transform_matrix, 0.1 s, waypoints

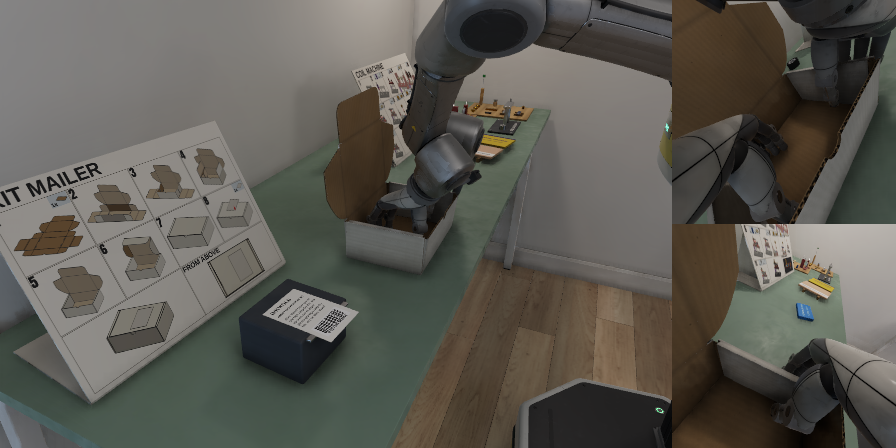R 545 -50 806, 26 11 -96, -12 -98 -15, 25, tips 15 30 133, 25 72 135, 7 71 135, -11 72 131. L 577 103 798, 1 0 -100, -83 56 -1, 76, tips 11 -4 134, 25 -95 135, 7 -97 135, -12 -98 131. Base. Camera 405 978 1282, 30 -84 -45, -94 -33 0
right matrix: 0.957 -0.119 0.265 0.545 -0.153 -0.982 0.112 -0.050 0.246 -0.148 -0.958 0.806; gripper: 0.025; thumb: 0.015 0.030 0.133; index: 0.025 0.072 0.135; middle: 0.007 0.071 0.135; ring: -0.011 0.072 0.131
left matrix: -0.559 -0.829 0.007 0.577 -0.829 0.559 -0.002 0.103 -0.002 -0.007 -1.000 0.798; gripper: 0.076; thumb: 0.011 -0.004 0.134; index: 0.025 -0.095 0.135; middle: 0.007 -0.097 0.135; ring: -0.012 -0.098 0.131
base: 0.000 0.000 0.000

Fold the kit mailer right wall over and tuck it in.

right matrix: 0.957 -0.119 0.263 0.551 -0.153 -0.982 0.112 -0.049 0.245 -0.147 -0.958 0.863; thumb: 0.015 0.030 0.134; ring: -0.011 0.073 0.131
left matrix: -0.555 -0.832 0.002 0.576 -0.832 0.555 -0.001 0.106 0.000 -0.002 -1.000 0.787; gripper: 0.075; thumb: 0.011 -0.005 0.134; index: 0.025 -0.097 0.135; middle: 0.007 -0.096 0.135
base: 0.000 0.000 -0.001
